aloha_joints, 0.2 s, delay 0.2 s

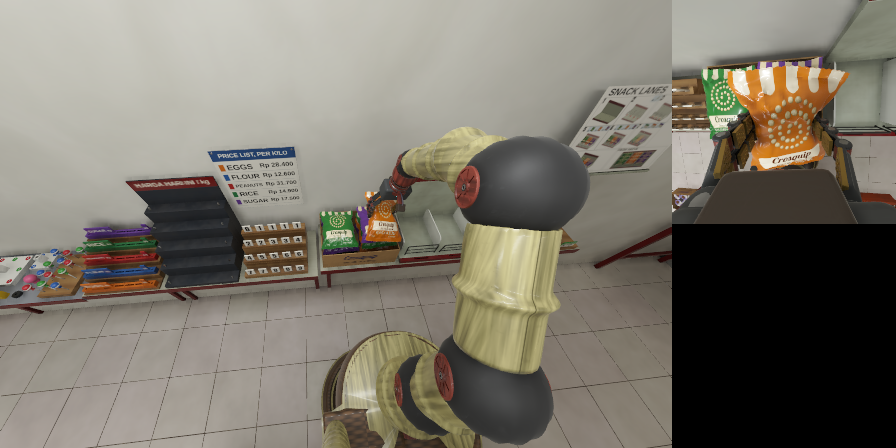R joints 9 3 33 94 13 40 -17, 603 -51 1114, 20 12 -97, -1 -99 -12, 82. Torso joints 306. Base. Head -6 53. Camera 51 184 1790, 60 -6 -80, -10 -100 0
[0.163, 0.048, 0.571, 1.646, 0.232, 0.702, -0.304, 0.62, 0.306, 0.000, 0.000, 0.000, -0.099, 0.921]

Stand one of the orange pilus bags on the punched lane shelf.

[0.414, -0.087, 0.711, 1.702, 0.627, 0.530, -0.881, 0.61, 0.306, 0.000, 0.000, 0.000, -0.099, 0.921]
